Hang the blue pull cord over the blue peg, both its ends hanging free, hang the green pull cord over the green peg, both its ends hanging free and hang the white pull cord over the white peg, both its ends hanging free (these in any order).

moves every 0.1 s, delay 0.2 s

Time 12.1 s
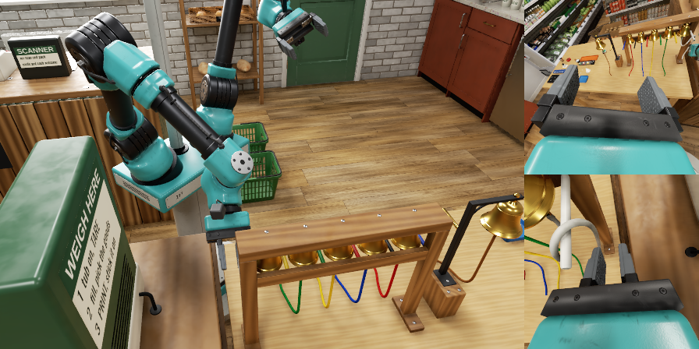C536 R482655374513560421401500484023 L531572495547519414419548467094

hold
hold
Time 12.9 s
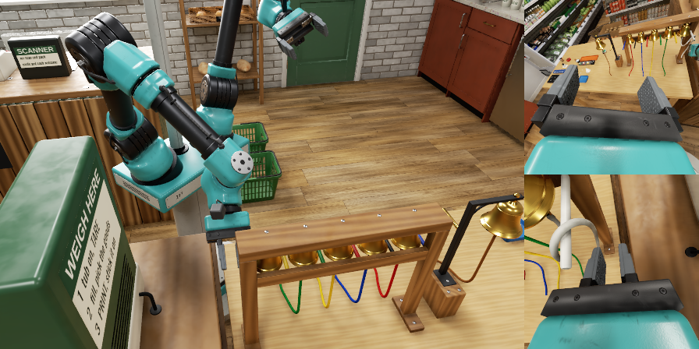C536 R482655374513560421401500484023 L531572495547519414419548467094

hold
hold
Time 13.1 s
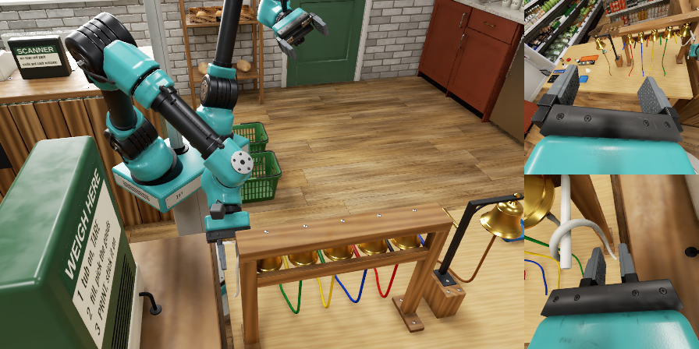C536 R482655374513560421401500484023 L531572495547519414419548467094

hold
hold
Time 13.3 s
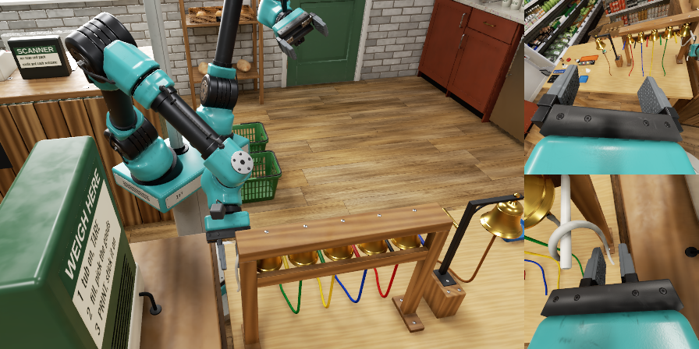C536 R482655374513560421401500484023 L531572495547519414419548467094

hold
hold
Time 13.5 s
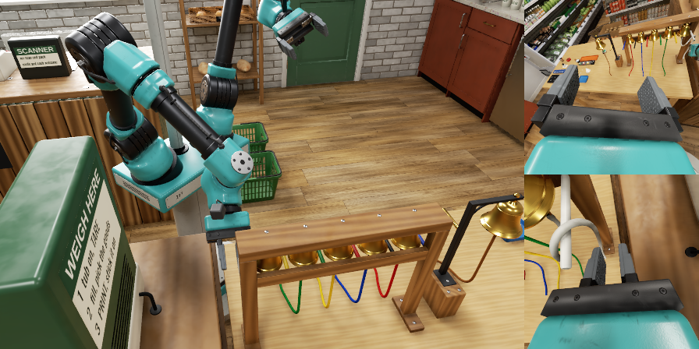C536 R482655374513560421401500484023 L531572495547519414419548467094

hold
hold
